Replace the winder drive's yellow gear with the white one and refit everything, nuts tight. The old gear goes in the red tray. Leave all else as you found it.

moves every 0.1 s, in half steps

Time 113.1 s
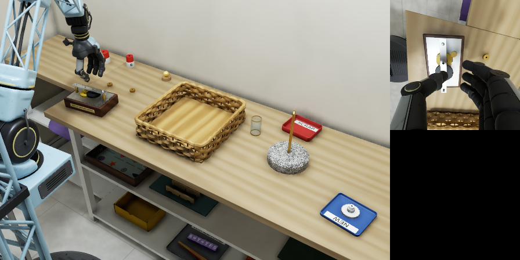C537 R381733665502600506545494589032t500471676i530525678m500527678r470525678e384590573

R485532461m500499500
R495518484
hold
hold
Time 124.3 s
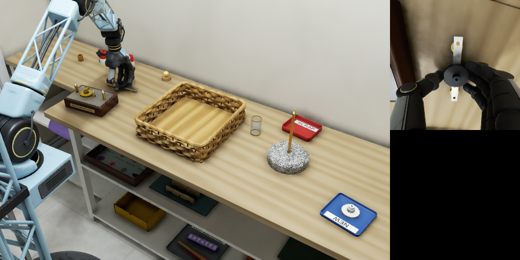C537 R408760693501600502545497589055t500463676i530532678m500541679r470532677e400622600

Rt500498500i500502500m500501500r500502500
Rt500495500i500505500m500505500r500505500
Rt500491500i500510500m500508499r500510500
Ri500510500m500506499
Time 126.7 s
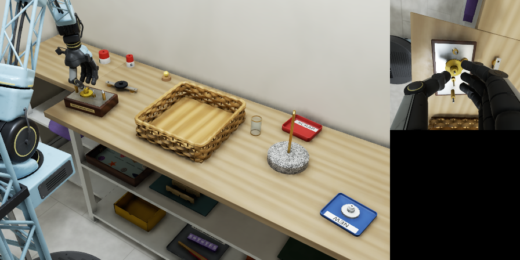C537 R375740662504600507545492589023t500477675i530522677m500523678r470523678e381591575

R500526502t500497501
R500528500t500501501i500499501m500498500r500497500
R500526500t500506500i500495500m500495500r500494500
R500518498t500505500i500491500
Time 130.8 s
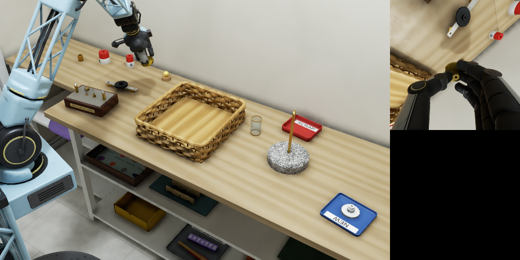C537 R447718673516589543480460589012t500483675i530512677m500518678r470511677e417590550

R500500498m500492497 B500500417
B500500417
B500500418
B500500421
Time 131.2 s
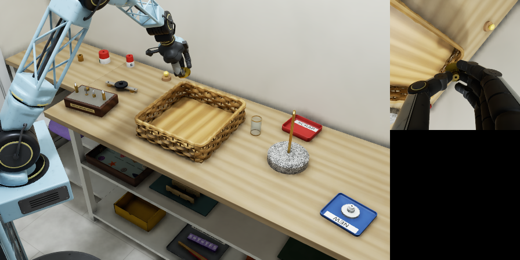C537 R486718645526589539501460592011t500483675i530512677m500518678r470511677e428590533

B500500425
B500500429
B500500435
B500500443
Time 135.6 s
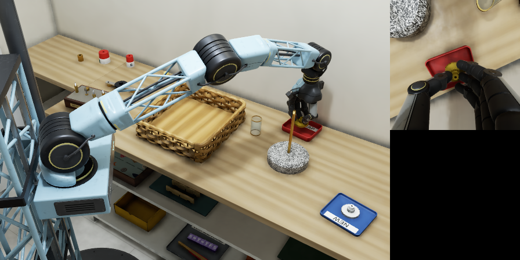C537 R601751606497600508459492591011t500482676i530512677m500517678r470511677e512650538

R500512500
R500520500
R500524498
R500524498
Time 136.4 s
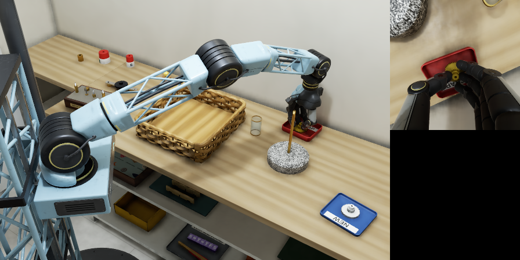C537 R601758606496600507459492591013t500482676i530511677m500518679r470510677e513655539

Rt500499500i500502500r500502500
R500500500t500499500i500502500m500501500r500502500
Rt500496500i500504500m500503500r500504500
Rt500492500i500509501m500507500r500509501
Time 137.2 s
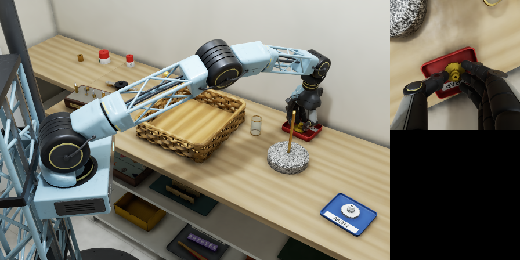C537 R601759606496600507459492591027t500474676i530522678m500525679r470522678e513655539

R500454498
R500418498502502496500r500501500
R499390494503506494500
R499376484507512491500e473406459
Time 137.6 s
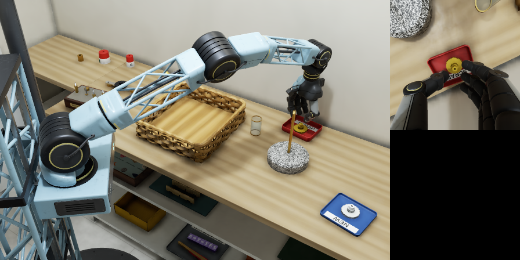C537 R602745605499600508460492591026t500474676i530523678m500523678r470523678e510646537

R502374472509518485500e465392443
R504386456512522481500
R505402442514526479500
R506418432516530477500
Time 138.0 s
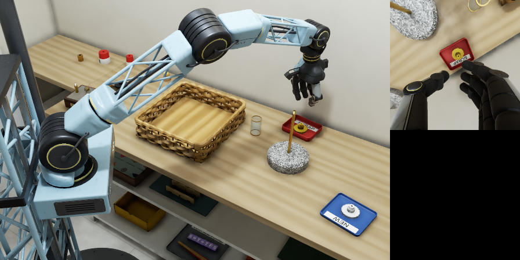C537 R602722598513598514473489596026t500474676i530523678m500523678r470524678e502623525

R510438411518536476500
R509454394522542476500
R513474379522546476500
R516486371522546478500
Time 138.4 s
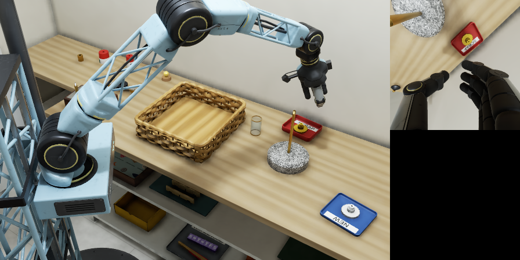C537 R605712578534591521498478598026t500474676i530523678m500523678r470524678e489604511

R516496369520546482500
R518498369519546488500
R518500369516546497500
R520500371514546505500
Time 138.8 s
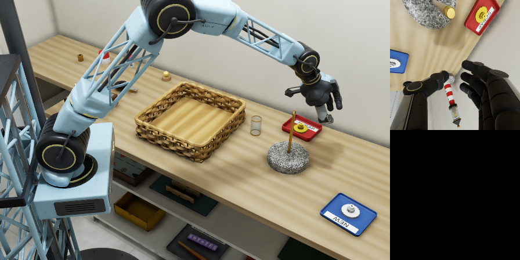C537 R609711551549585519526465590026t500474676i530523678m500523678r470524678e480596503

R520502371513546513500
R522502371510546521500
R522506371508548527500
R523514372507548533500
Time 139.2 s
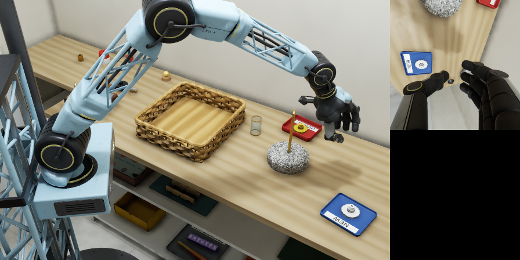C537 R612711525543590511558463573026t500474676i530523678m500523678r470524678e482597497

R523536382505546535500
R522558388505544537500
R518588409503540534500
R514606429501534530500
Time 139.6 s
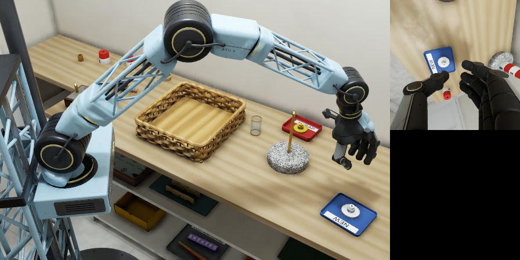C537 R616722503522597505584478549026t500474676i530523678m500523678r470524678e495609493

R510620455500526526500
R507624470500520520500
R503608484499512512500
R501584492499506506500
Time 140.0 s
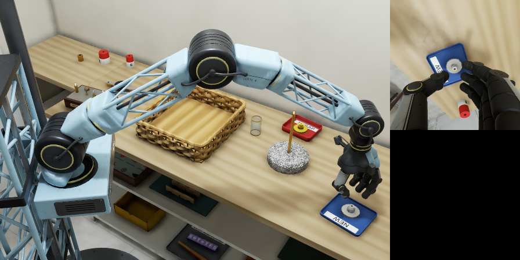C537 R617743496508600503593491537026t500474676i530523678m500523678r470524678e508627493

R500546500
hold
hold
hold
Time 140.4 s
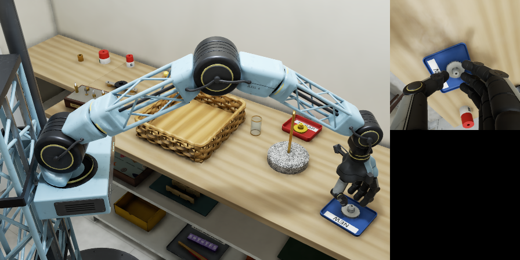C537 R617752495507600503593493535026t500474676i530523678m500523678r470524678e510630493

hold
R507502495
R511502491
R511506491
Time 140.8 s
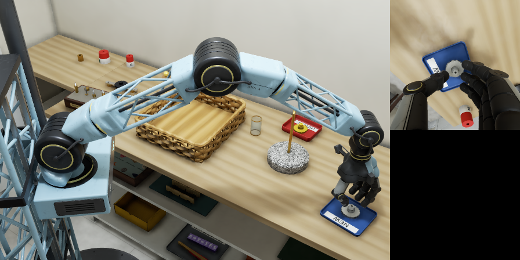C537 R618752494507600503593493535026t500474676i530523678m500523678r470524678e510631492

R504508496
R500512500
R500518502
R500524500
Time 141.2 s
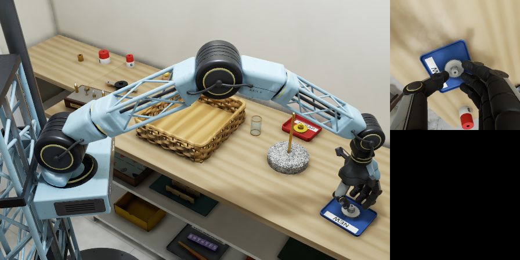C537 R619754494507600503593493535026t500474676i530523678m500523678r470524678e511633492

R500524500t500502500i500499500m500497500r500499500
R500522500t500506500i500495500m500494500r500495500
R500516500i500492500r500492500
Rt500506499i500495500m500494499r500496500
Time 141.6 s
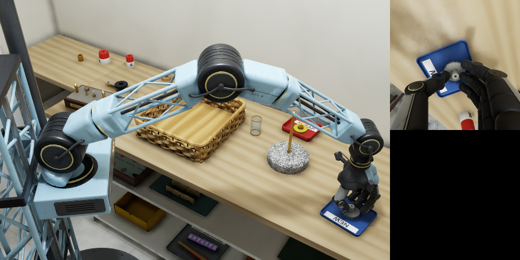C537 R619758494507600503593493536020t500477676i530521678m500520679r470521678e512635492

Rt500506500i500495500m500494500r500495500
R500500500t500501500i500501500m500499500r500501500
Rt500503499i500499500m500498499r500499500
Rt500505497i500498499m500497498r500498499
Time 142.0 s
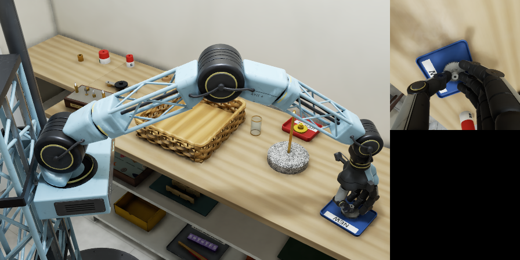C537 R619759494507600503593492536013t500481676i530517678m500517679r470517678e512635492

Rt500507497i500497499m500495498r500497499
Ri500497499
R500486500i500497499m500494498r500497499
R498460500
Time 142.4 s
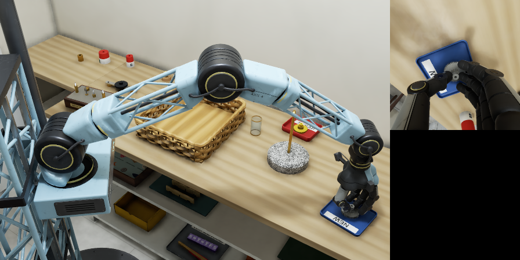C537 R619758494507600503593493536011t500483675i530514677m500517678r470515677e512635492

R488432505500506496500
R467418513501514492500
R444422521501524488500
R430434524501532486500
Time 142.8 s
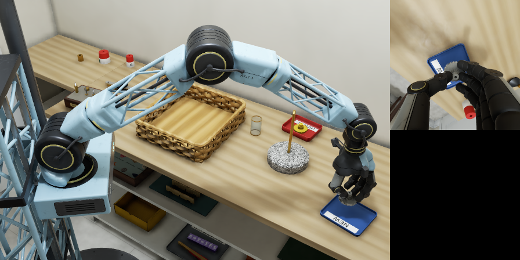C537 R613744496512599502595488527011t500483675i530513677m500517678r470513676e503620494

R425446525503538484500
R417452529505538484500
R405456534508538483500
R390458538508540483500
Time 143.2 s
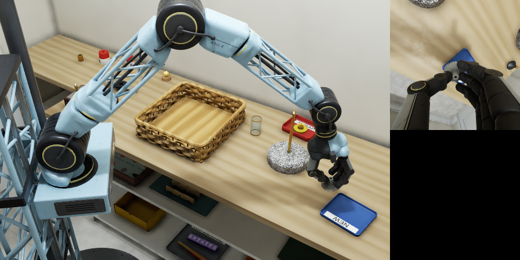C537 R597734502525597501597475501011t500483675i530513677m500517678r470513676e485600501

R379464545510540483500
R373468547511536485500
R370474545513532487500
R370476545513526489500
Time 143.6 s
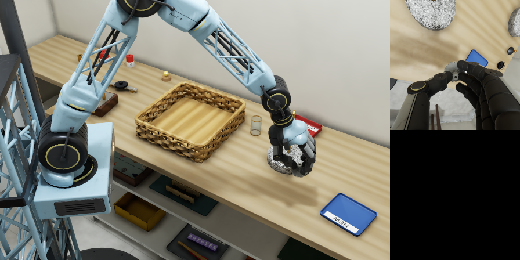C537 R572727511537593500590465474011t500483675i530513677m500517678r470513676e462584509

R369482547511520493500
R376486545508512497500
R398490537504506500500
R429494526502502502500
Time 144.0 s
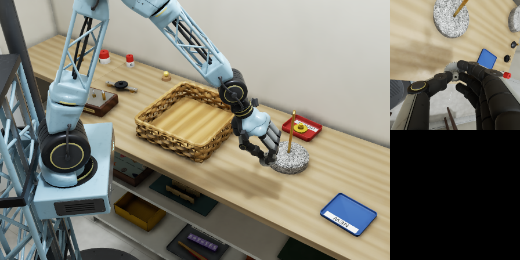C537 R548724520541591502585462462011t500483675i530513677m500517678r470513676e442575512

R465498513502500502500
hold
hold
hold
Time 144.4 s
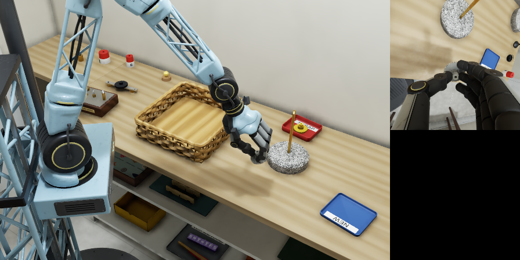C537 R543723521541591503585463462011t500483675i530513677m500517678r470513676e439574512

Rm500493497
R500500500 B500500502
B500500507
B500500514
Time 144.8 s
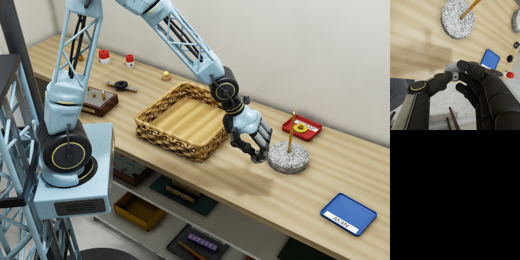C537 R543723522540591503585464463010t500483675i530513677m500517678r470513676e439574512

B500500521
R500500502 B500500528
B500500535
B500500542
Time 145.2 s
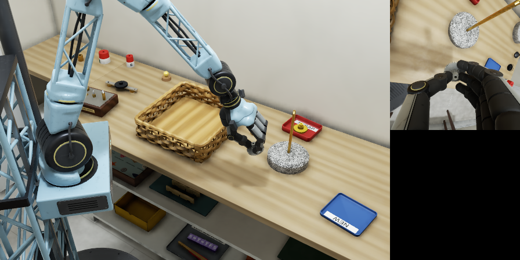C537 R541723534540591506588464469010t500483675i530513677m500517678r470513676e438574516

B500500547
B500500553
R500502502 B500500558
B500500564
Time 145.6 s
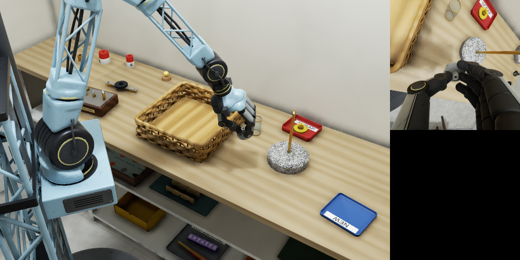C537 R534723556539591512591464482010t500483675i530513677m500517678r470513676e434574523

B500500568
B500500572
B500500576
R498500500 B500500580
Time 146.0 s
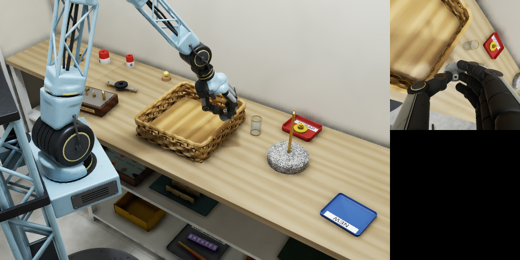C537 R521724581536591518593464498010t500483675i530513677m500517678r470513676e428574533

B500500582
B500500584
B500500585
B500500587
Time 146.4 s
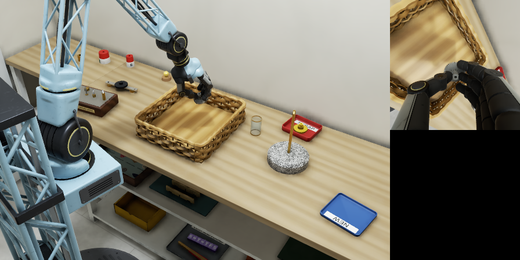C537 R495724613530591527591464522010t500483675i530513677m500517678r470513676e418574541

B500500587
B500500587
B500500586
B500500585
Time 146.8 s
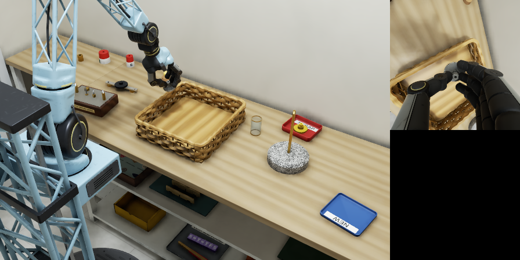C537 R467724633524591532584464541010t500483675i530513677m500517678r470513676e406574548

B500500583
B500500580
B500500577
B500500574
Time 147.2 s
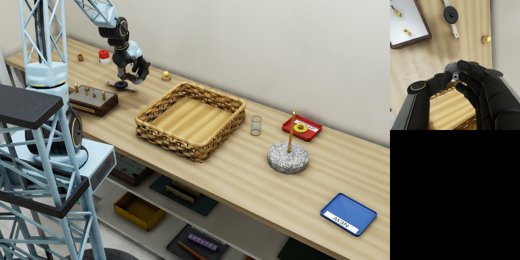C537 R430724649515591537571464561010t500483675i530513677m500517678r470513676e394574551

B500500570
B500500565
B500500560
R502500500 B500500555
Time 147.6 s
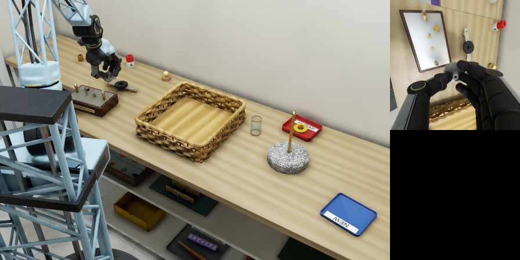C537 R401724655508591540558464573010t500483675i530513677m500517678r470513676e384574552

B500500550
B500500544
B500500538
B500500531
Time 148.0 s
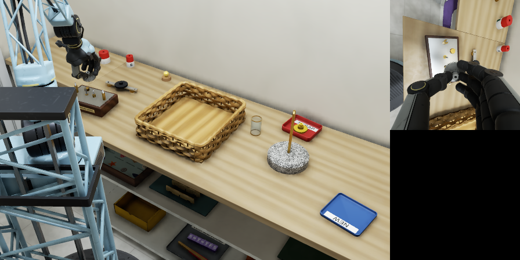C537 R382724655503591540549464579010t500483675i530513677m500517678r470513676e377574551

R502500500 B500500524
B500500516
R504500500 B500500510
hold
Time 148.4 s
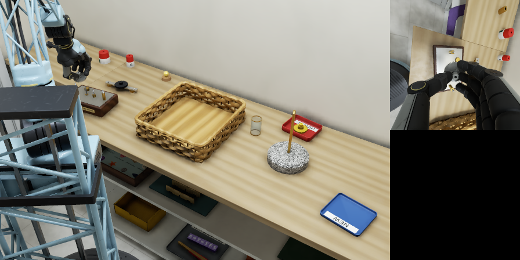C537 R373724655501591540544464582010t500483675i530513677m500517678r470513676e374574550

hold
hold
R505512512490500499500t500504499m500492497
R510524525478502498500
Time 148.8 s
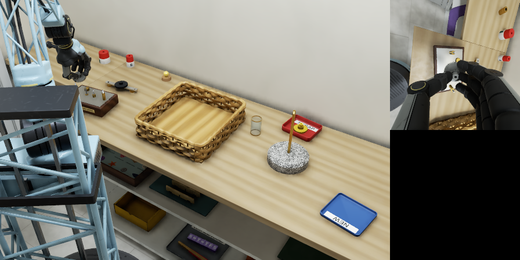C537 R372724655500592540544464582010t500483675i530513677m500517678r470513676e374574552

R511536537464502497500
R509540533456502496500
R508540525460502496500
R507538517472502498500
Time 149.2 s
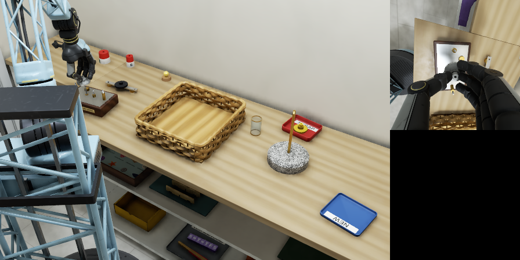C537 R375732661503599513545487588010t500483675i530513677m500517678r470513676e371582569

R503524506486500499500
hold
hold
R498498500
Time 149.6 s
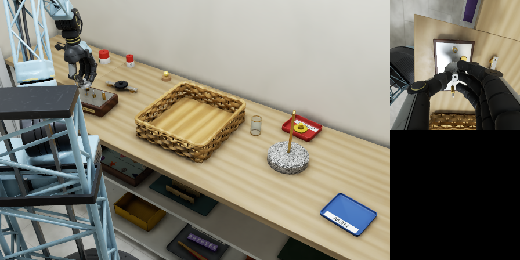C537 R375735662504600507545492589010t500483675i530513677m500517678r470513676e370585574

hold
R498500500
R500502500
R500506502
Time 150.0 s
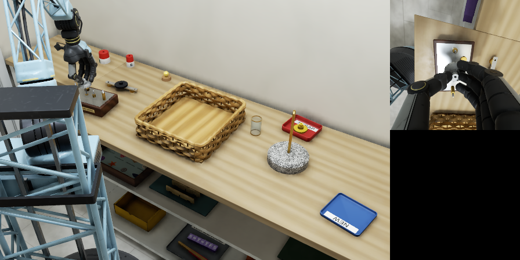C537 R375735662504600507545492589010t500483675i530513677m500517678r470513676e370585574

R500510502
R500512502
R500512500
R500510500
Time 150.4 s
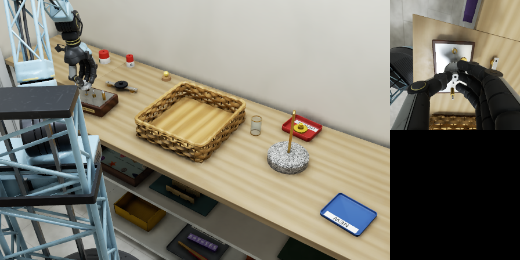C537 R375737662504600507545492589010t500483675i530513677m500517678r470513676e370586576

R500512500
R500512500
R500514500
R500512500
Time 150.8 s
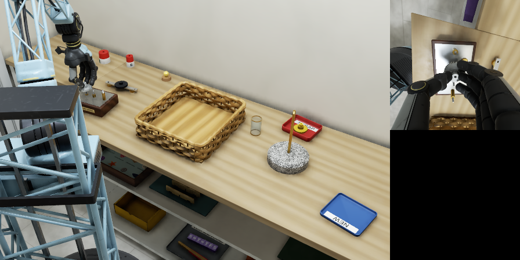C537 R375740662504600507545492589010t500483675i530513677m500517678r470513676e370587577

R500512500
R500512500
R500512500
R500512500
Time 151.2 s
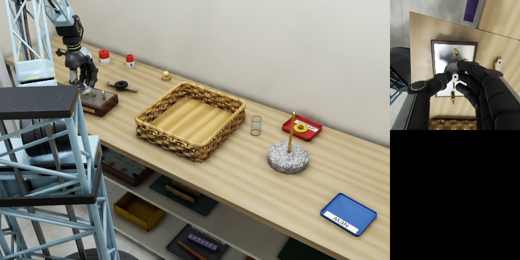C537 R375742662504600507545492589010t500483675i530513677m500517678r470513676e370588579

R500512500
R500512500
R500512500
R500512500
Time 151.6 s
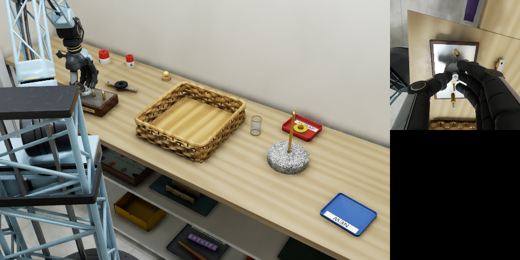C537 R375744662504600507545492589010t500483675i530513677m500517678r470513676e369589580

R500512500t500504499m500495498
R500512500t500501500m500498500
R500510500t500499500m500501500
R500508502i500501500r500501500
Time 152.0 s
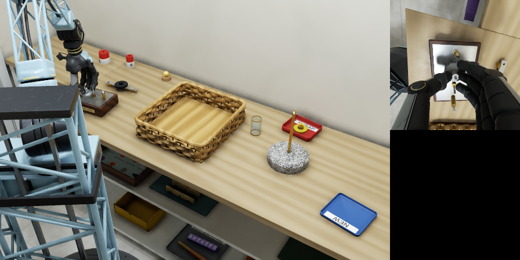C537 R375746662504600507545492589012t500482676i530513677m500518678r470513676e369590582

Rt500499500i500502500m500501500r500502500
Rt500499500
R500500500t500496500i500504500m500503500r500504500
Rt500492500i500507501m500506500r500507501
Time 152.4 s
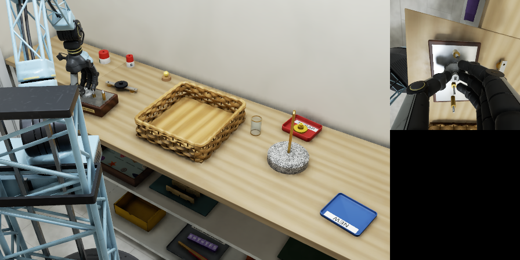C537 R375747662504600507545492589016t500480676i530515677m500519678r470516676e369590582

Rt500492500i500508501r500507501
Rt500495500m500503500r500506501
Rt500499500i500503501r500503501
R502486500t500497500i500505501m500503500r500505501
